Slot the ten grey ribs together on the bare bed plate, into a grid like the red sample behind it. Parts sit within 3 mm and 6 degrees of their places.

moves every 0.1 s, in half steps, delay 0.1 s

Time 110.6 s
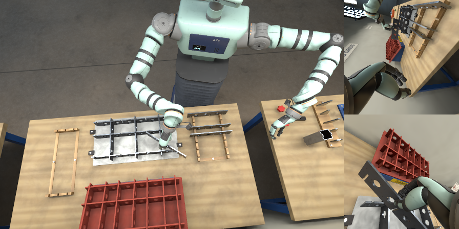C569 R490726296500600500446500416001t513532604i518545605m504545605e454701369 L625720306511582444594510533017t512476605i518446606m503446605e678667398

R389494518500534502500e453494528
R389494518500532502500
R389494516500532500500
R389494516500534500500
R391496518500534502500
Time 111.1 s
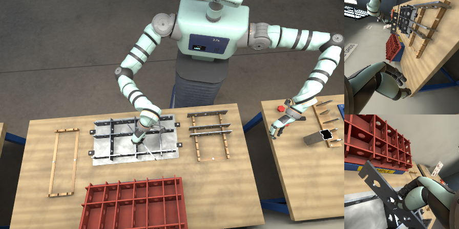C569 R459726300501600500422500437001t513532604i518545605m504545605e441700377 L625720306511582444594510533017t512476605i518446606m503446605e678667398

R393496518500532502500
R393494516500530500500
R391492516500532500500
R393492518500532502500
R393494518500530502500
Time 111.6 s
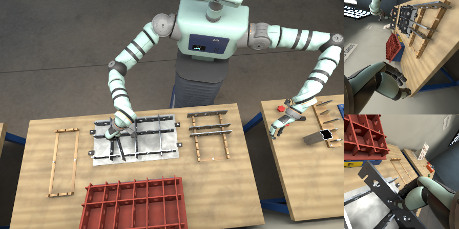C569 R429726304501600500407501464001t513532604i518545605m504545605e433697384 L625720306511582444594509533017t512476605i518446606m503446605e678667398

R395496515500528502500
R401500515498526502500
R411506515498524502500
R439514512498516500500
R469516506500508500500
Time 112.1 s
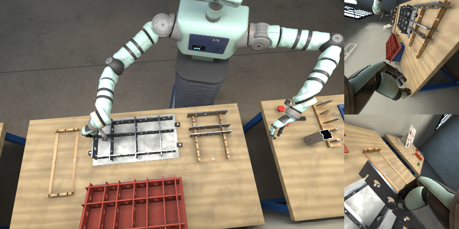C569 R402728308501600500401501488001t513532604i518545605m504545605e431693386 L625720306512582444594509533017t512476605i518446606m503446605e678667398

R488508504500504502500
hold
hold
hold
R501494504t501513495
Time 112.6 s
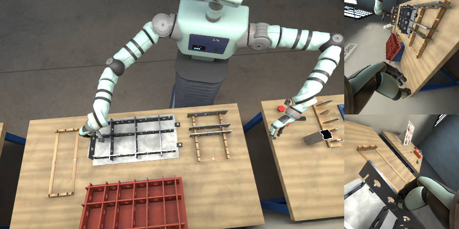C569 R399731308500600500400500491001t513532604i518545605m504545605e431694385 L625720306512582444594509533017t512476605i518446606m503446605e678667398

hold
R502494504
R504494503
hold
hold
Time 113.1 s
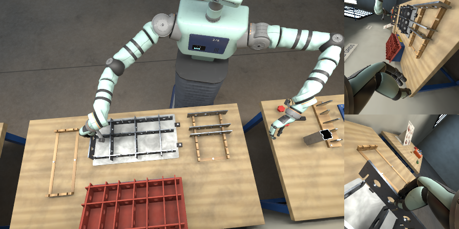C569 R399731308500600500400500491000t513532604i518545605m504545605e431694385 L625720306512582444594509533017t512476605i518446606m503446605e678667398

hold
R498498502500496500500
R496506502500494500500
R496514502500496500500
R500520502
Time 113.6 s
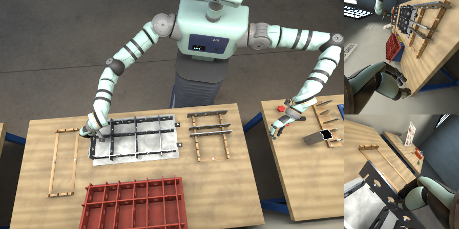C569 R399733308500600501401500488000t513532604i518545605m504545605e431694386 L625720306512582444594509533017t512476605i518446606m503446605e678667398

R502520504
R502514504
R502506504
hold
R501494504
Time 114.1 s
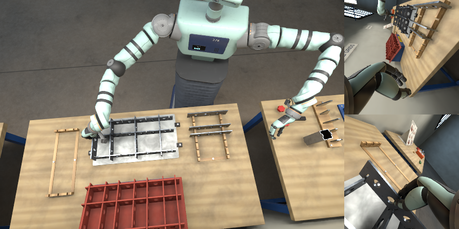C569 R399738308500600501401500488000t513532604i518545605m504545605e431697386 L625720306512582444594509533017t512476605i518446606m503446605e678667398

hold
R501494504
R500506502498498500500
R500518500
R500520500500498500500
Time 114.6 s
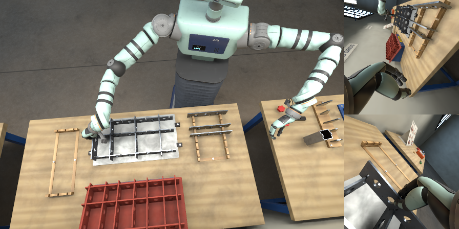C569 R399740308500600500401500487000t513532604i518545605m504545605e431697386 L625720306512582444594509533017t512476605i518446606m503446605e678667398

R500516502
R500506502
hold
hold
hold
hold
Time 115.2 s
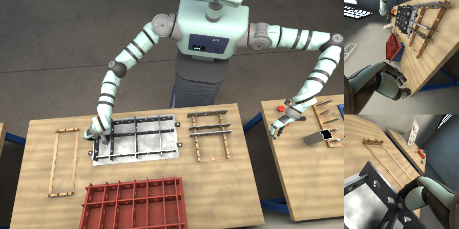C569 R398744307500600500401500486000t513532604i518545605m504545605e432699386 L625720306512582444594509533017t512476605i518446606m503446605e678667398

R502492502
hold
hold
hold
R502504504
R502516504
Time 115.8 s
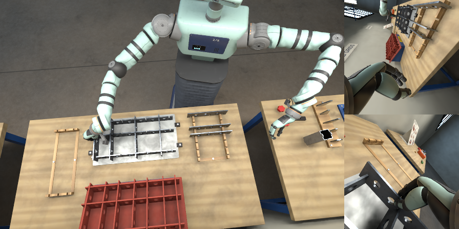C569 R399744307500600500401500486000t513532604i518545605m504545605e433699385 L625720306512582444594509533017t512476605i518446606m503446605e678667398

R500520502
R500520502t500510496i500495498m500497498
R501512504t500503499i500498500m500499500
R501502504t500499500i500501500m500501500
Rt500499500i500501500m500502500
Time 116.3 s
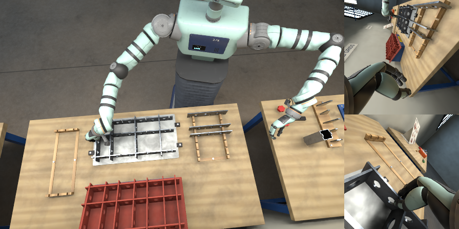C569 R399750307500600500401500486001t513532604i518546605m503545605e434701385 L625720306512582444594509533017t512476605i518446606m503446605e678667398

R500492502t500498500i500502500m500502500
R502476502t500498500i500503500m500503500
R504456503498500500500t500495500i500506500m500507500e489482505
R521436509494496503500i500506500e474480519
R542426515491490505500m500505500
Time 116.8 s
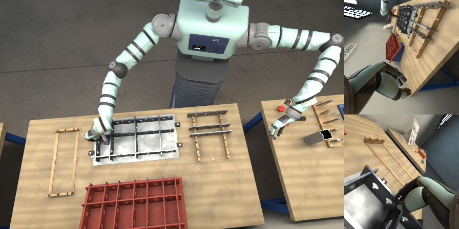C569 R399745307500600499401500486008t513528604i518549605m503549605e432699386 L625720306511582444594509533017t512476605i518446606m503446605e678667398

R565442522485482508500t500498500
R584466527481478508500
R593482530479476509500
R595492530479474511500
R597496530479474511500
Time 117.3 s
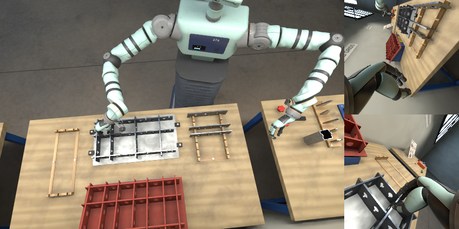C569 R418733312492598483405488471016t513525604i518554606m503554605e423700399 L625720306511582444594509533017t512476605i518446606m503446605e678667398

R600496527479472509500
R602496527483472508500e502518514
R604498527485472508500e507520505
R604498523487470508500e512524498
R602498521489470507500e517528490
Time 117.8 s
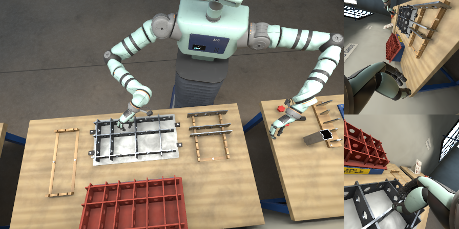C569 R445732319490592463418471451017t513525604i518554606m503554605e423705405 L625720306512582444594509533017t512476605i518446606m503446605e678667398

R604498521491472507500e522528481
R603498519493470507500
R603496517497470506500
R601496517501470506500e536524465
R603498515503470506500e539518459
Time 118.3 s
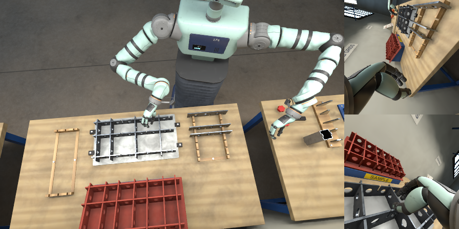C569 R474731324494589454437461433017t513525604i518554606m503554605e429713400 L625720306512582444594509533017t512476605i518446606m503446605e678667398

R602498511507470505500e544516454
R602496509509470505500e550514451
R602496509511470505500e554512451
R602498507515470504500e560506448
R599498505517470506500e564500447
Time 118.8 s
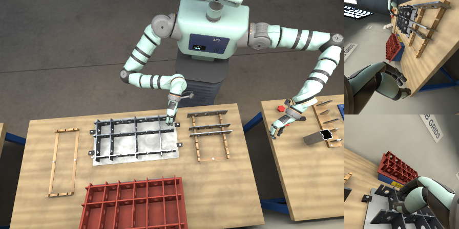C569 R504731326501591459461463416017t513525604i518554606m503554605e443718388 L625720306512582444594509533017t512476605i518446606m503446605e678667398

R597498504521472505500e568494449
R595498502523472505500e570488451
R593496502523472505500e569484455
R591498500523474505500e571480457
R589502499523476505500
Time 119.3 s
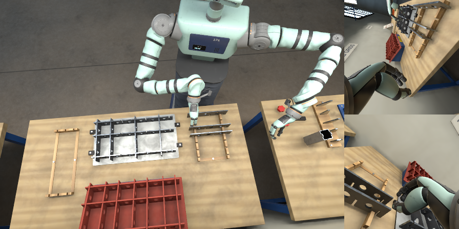C569 R531732327504598479488479403017t513525604i518554606m503554605e462717374 L625720306512582444594509533017t512476605i518446606m503446605e678667398

R585510499523476505500
R568528499519480504500
R550546500514486502500
R524546501508492501500
R504540501
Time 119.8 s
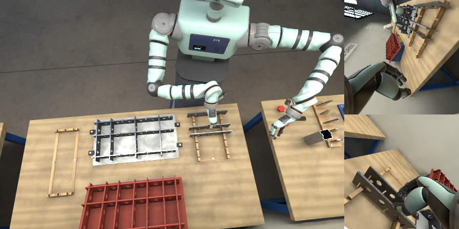C569 R553739327500600499508499400017t513525604i518554606m503554605e479714367 L626720306511582444594509533017t512476605i518446606m503446605e678667397

R496534501
R496528501
R498516502
R498502502
hold
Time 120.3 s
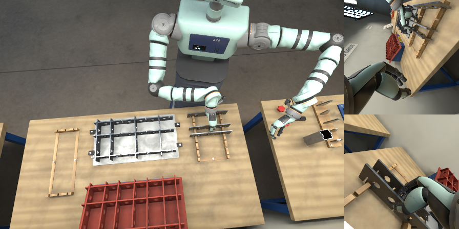C569 R554748327500600500509500400017t513525604i518554606m503554605e480717369 L625720306511582444594509533017t512476605i518446606m503446605e678667398

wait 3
R496498502
hold
R496498502
hold
hold
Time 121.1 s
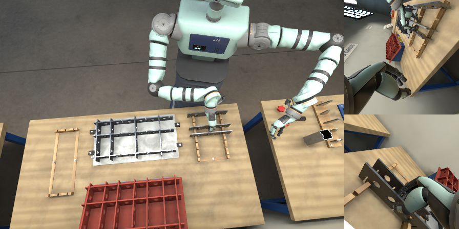C569 R553748327500600500509500400017t513525604i518554606m503554605e479717369 L625720306511582444594510533017t512476605i518446606m503446605e678667398

hold
R498498502t500505500i500494500m500495500
R498500502
Rt500505500i500494500m500495500
Rt500505500i500493500m500495500
R500498502t500504500i500493500m500495500
Rt500504500m500495500
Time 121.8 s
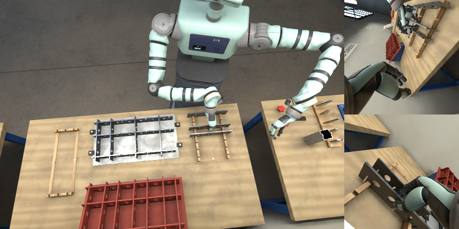C569 R553749327500600500509500400005t513530604i518548606m503549605e479718369 L625720306511582444594510533017t512476605i518446606m503446605e678667398

Rt500501500m500498500
Rt501506498i499494498m500499499
Rt501512496i499491497m500498498
Rt501515494i499490496m500497498
hold
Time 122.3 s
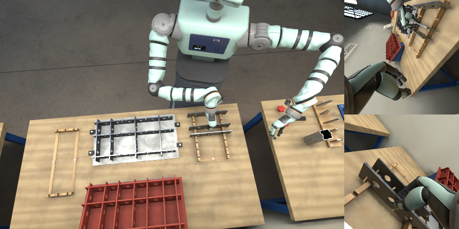C569 R553749327500600500509500400001t513531605i518544606m503545605e479718369 L625720306511582444594510533017t512476605i518446606m503446605e678667398

R498496502
R498494502t502513495
R498488502
R498474502
R496454502500502500500
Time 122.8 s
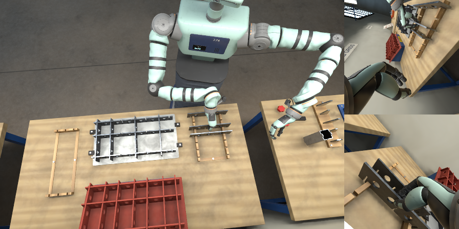C569 R553748327500600500509500400001t513532604i519545606m503545605e479718369 L625720306511582444594510533017t512476605i518446606m503446605e678667398

R492428503500504500500e502470482
R482406502500506500500e497460478
R455410498500514500500e482462484
R426430491500524500500e463468491
R408458490500532500500
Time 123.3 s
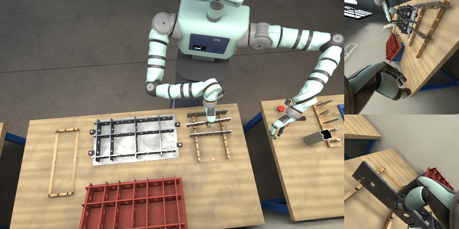C569 R546729326501600500501500400001t513532604i519544606m503546606e477710366 L626720306511582444594510533017t512476605i518446606m503446605e678667398

R400480489500536500500
R398492489500538502500m501495497
R398494489500538502500
R402496488500538502500e435460510
R402496488500538502500e437456512
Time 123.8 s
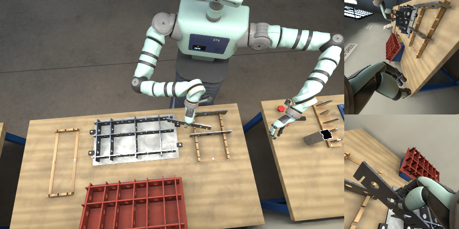C569 R522726323501600499471500404000t513532604i519544606m504546605e460705368 L625720306511582444594510533017t512476605i518446606m503446605e678667398

R402494488500538500500e440454516
R404494490500538500500e444450517
R406494490500538500500
R406492490500538500500
R406494490500536502500
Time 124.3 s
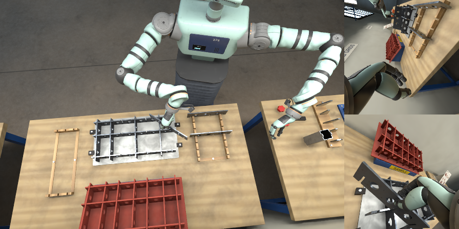C569 R493726319501600499435500424000t513532604i519544606m504546605e444693373 L625720306511582444594510533017t512476605i518446606m503446605e678667398

R406494490500536502500
R404494490500538500500e473490522
R404494490500538500500
R404494490500536502500
R404494490500536502500
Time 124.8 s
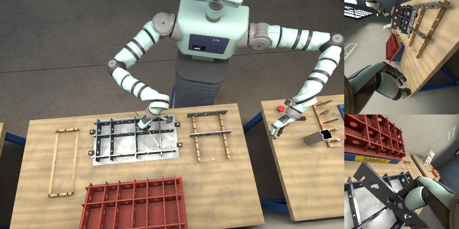C569 R466726315500600500413500451000t513532604i519544606m504546605e434689380 L625720306511582444594509533017t512476605i518446606m503446605e678667398

R402494490500536500500
R402494490498536500500e490504513
R406500490498534502500e495508509
R414508491500530502500
R441514495500520502500
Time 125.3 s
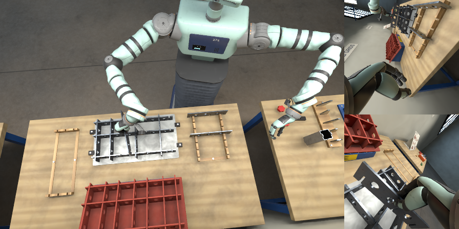C569 R439727312500600500401500483000t513532604i519544606m504546605e430687384 L625720306511582444594509533017t512476605i518446606m503446605e678667398

R467518498498510502500
R488510502498504500500
hold
hold
hold
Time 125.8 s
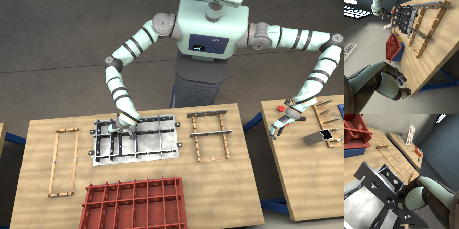C569 R432731311500600500400500491000t513532604i519544606m504546605e430689385 L625720306511582444594509533017t512476605i518446606m503446605e678667398

R500494502
hold
R500496502500504500500t503513495m500496499
R498500502500508500500
R496508502500510500500
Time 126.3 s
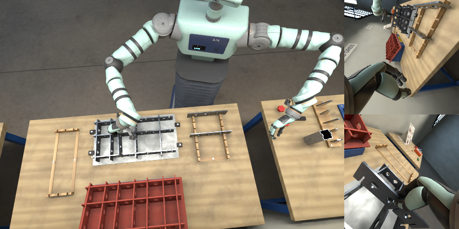C569 R432731311500600500400500493001t513532604i519544606m504546605e431689384 L625720306512582444594509533017t512476605i518446606m503446605e678667398

R496518502500508500500
R498522502500506500500
R500522502
R500514502498500500500
R501502504
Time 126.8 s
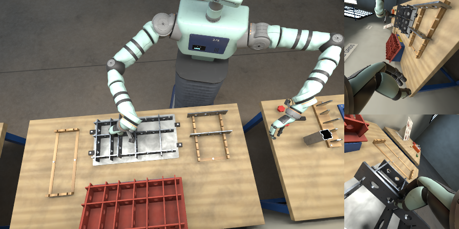C569 R432738311500600500400500499000t514532604i519544606m504546606e432692383 L625720306512582444594509533017t512476605i518446606m503446605e678667398

hold
hold
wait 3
R502494502
hold
hold
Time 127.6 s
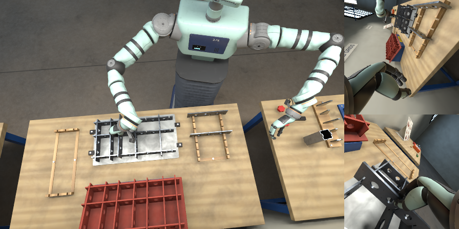C569 R432738311500600499400500498000t514532604i519544606m504546606e432692383 L625720306512582444594509533017t512476605i518446606m503446605e678667398

hold
R500506502500498500500
R500520500
R500522500
R500516502
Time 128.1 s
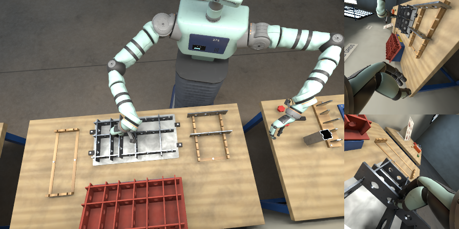C569 R432741311500600500400500497000t514532604i519544606m504546606e433694383 L625720306512582444594509533017t512476605i518446606m503446605e678667398

R500506502
hold
R501494504
hold
R500496502
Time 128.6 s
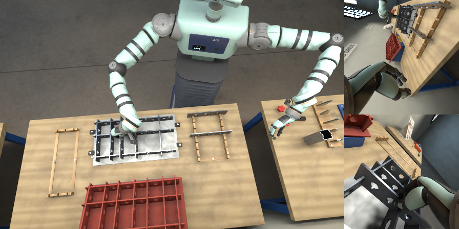C569 R432744310500600500400500498000t514532604i519544606m504546606e433695383 L625720306512582444594509533017t512476605i518446606m503446605e678667398

R500504502
R500514502
R500518502
R501520504t502510497i498492497m500497498
R501512504t501504499i499498499m500499499
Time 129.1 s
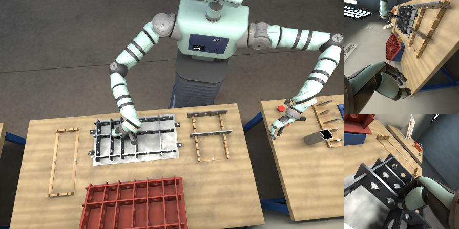C569 R432747310500600500400500498001t514532604i519544606m504546606e434697383 L625720306512582444594509533017t512476605i518446606m503446605e678667398

R500502502t500499500i500501500m500501500
Rt500499500i501502500m500502501
R500494502t500498500i501502500m500502501
R500478502t500498500i500502500m500503500
R504458503500498500500t500495500i500507500m500506500
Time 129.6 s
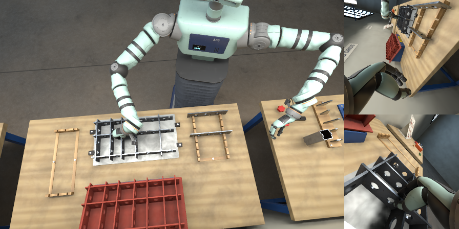C569 R432750310500600500400500497004t513530605i519546606m504547606e434698383 L625720306511582444594509533017t512476605i518446606m503446605e678667398

R519436510500492500500t500495500i500508500m500506500
R538426515500486500500i499507499m500504500
R563442522500478500500i499503500
R584466527500470500500i499501500
R591484531502466500500
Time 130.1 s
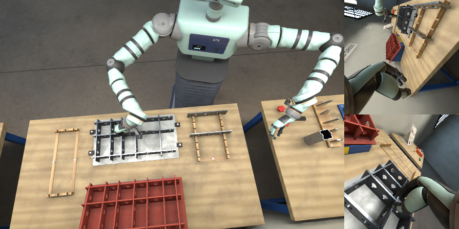C569 R441735313500600499401500486017t513525605i518554606m504554606e431692384 L625720306511582444594509533017t512476605i518446606m503446605e678667398

R593494530502464500500
R593496530502464498500
R591498531502464498500e513512488
R588498529502464500500e518516486
R588496529500464500500e520510481
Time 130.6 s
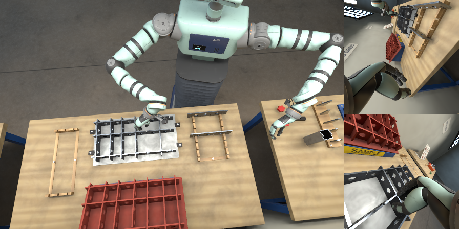C569 R464733320499600499410499457017t513524605i518555606m504554606e432692383 L625720306511582444594509533017t512476605i518446606m503446605e678667398

R586496529500464498500e519492477
R586498529502464498500
R584496527502466498500
R584496527502466500500
R584496529500464500500
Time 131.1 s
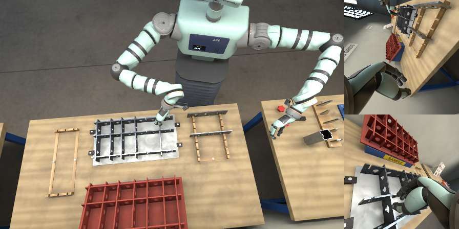C569 R491733328500600499432499427017t513524605i518555606m504554606e438692377 L625720306511582444594509533017t512476605i518446606m503446605e678667398

R584496529500464498500e539522477
R584496529502464498500e544526478
R584498529500464498500e548524478
R586498529500466498500e552522477
R586496529500466500500e557522476
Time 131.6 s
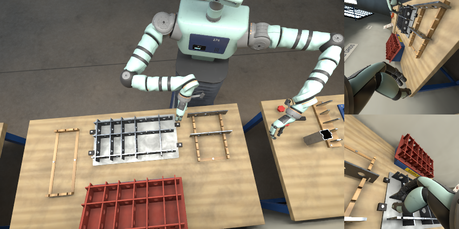C569 R515733336500600499461499408017t513524605i518555606m504554606e450696370 L625720306511582444594509533017t512476605i518446606m503446605e678667398

R589496531500464500500e560522480
R591498531500464498500e562524484
R591500531500466498500e565528488
R587508531500466498500e564534494
R570528525500474498500e549542506
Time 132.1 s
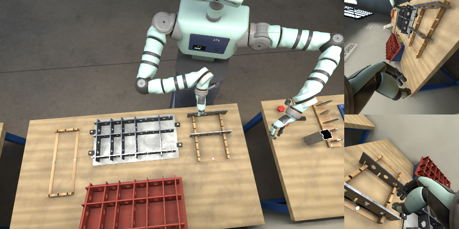C569 R540733343499600499494499400017t513524605i518555606m504554606e468702364 L625720306511582444594509533017t512476605i518446606m503446605e678667398

R547546518500482498500e532546516
R522546511500490498500e512540519
R504540503
R498534502
R496528502500500500500
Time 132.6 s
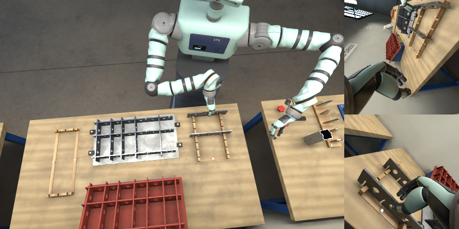C569 R552744347500600499509499400017t513524605i518555606m504554606e476712367 L625720306511582444594509533017t512476605i518446606m503446605e678667397

R496516502
hold
hold
hold
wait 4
R496500501t500506500i500493500m500494500
